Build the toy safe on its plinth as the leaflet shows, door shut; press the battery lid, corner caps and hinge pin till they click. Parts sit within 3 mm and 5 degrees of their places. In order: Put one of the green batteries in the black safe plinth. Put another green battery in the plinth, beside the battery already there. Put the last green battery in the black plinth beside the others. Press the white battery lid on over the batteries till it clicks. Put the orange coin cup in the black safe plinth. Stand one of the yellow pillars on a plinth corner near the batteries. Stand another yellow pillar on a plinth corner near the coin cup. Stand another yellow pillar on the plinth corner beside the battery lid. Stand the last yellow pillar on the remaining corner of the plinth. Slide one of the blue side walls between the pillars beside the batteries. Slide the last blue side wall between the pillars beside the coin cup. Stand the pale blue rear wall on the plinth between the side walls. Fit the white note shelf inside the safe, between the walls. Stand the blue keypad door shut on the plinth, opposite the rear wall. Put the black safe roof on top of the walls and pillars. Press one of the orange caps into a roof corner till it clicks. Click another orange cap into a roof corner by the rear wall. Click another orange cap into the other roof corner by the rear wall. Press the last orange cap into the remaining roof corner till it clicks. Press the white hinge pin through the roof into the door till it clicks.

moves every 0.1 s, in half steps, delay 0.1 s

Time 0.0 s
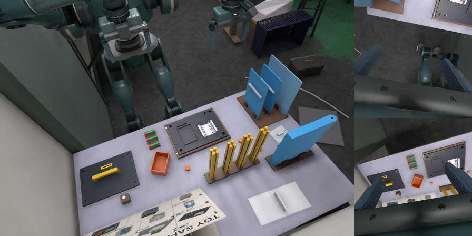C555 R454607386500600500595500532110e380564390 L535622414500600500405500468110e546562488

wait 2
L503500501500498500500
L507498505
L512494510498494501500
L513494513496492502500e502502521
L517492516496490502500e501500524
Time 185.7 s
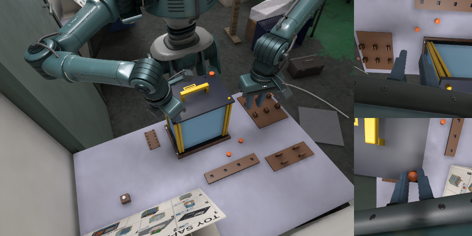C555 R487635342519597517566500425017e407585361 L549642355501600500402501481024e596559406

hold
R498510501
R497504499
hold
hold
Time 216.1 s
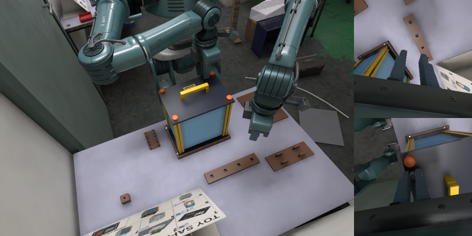C555 R513634386500600501536501407010e446582350 L544642329500600501467501406024e572563394

R500510500
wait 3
R500508500
R500512500
R500516500
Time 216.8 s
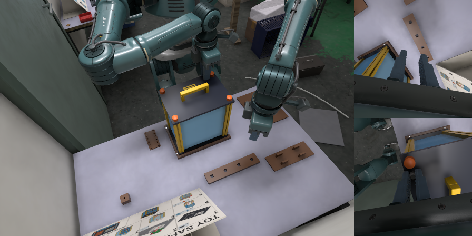C555 R513635386500600500536500407010e446583350 L544642329500600501467501406024e572563394

R500518500
hold
hold
R498510501
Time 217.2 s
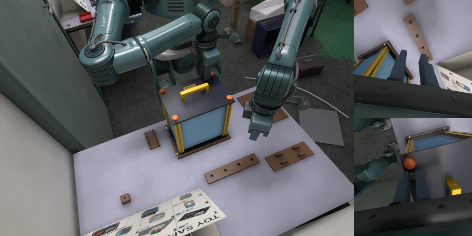C555 R513635386500600500536500407010e446583350 L544642329500600501467501406024e572563394

R498504501
hold
hold
hold
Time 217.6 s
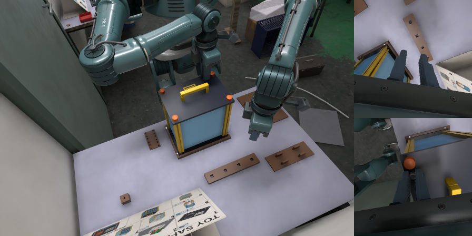C555 R513635386500600500536500407010e446583350 L544642329500600501467501406024e572563394

R500502500500500500510
R500502500500500500508
hold
hold
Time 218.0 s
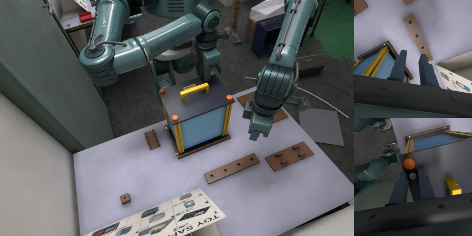C555 R513636386500600500536500407018e446583350 L544642329500600501467501406024e572563394

R500494500
R500480500
R497466499500500500522
R495458498
